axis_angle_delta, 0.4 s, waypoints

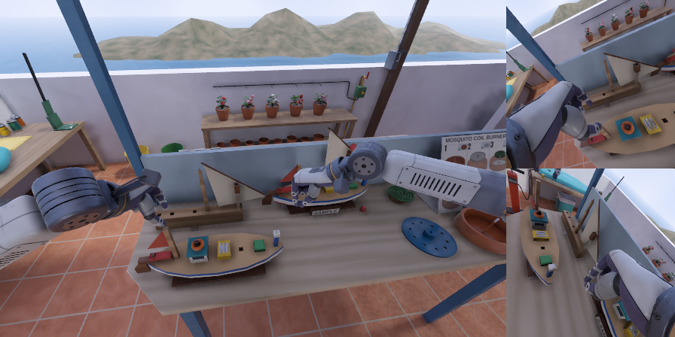R 520 -199 198, -2 12 -99, 69 72 7, 0, tips 13 41 123, 18 52 125, 6 44 68, -10 41 61, -22 40 55. L 490 166 247, 7 -26 -96, -99 -12 -4, 25, tips 15 -19 124, 15 -74 125, 7 -43 74, -10 -40 64, -21 -39 59. Base. Camera 134 -11 641, 78 -11 -61, -13 -99 0

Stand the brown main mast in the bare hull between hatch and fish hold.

right position: 0.1 0.0 -0.1; rotation: 0.64 0.77 0.07 0.1; gripper: 0.0; thumb: 0.1 0.4 -0.1; index: 0.0 -0.3 -0.1; middle: 0.0 0.0 0.0; ring: 0.0 0.0 0.0; little: 0.0 0.0 0.0
left position: 15.7 -6.4 1.4; rotation: -0.30 0.28 -0.91 8.0; gripper: 2.5; thumb: 0.0 0.0 0.0; index: 0.0 0.0 -0.1; middle: 0.0 0.0 0.0; ring: 0.0 0.0 0.1; little: 0.0 0.0 0.0
base: 0.0 0.0 0.0
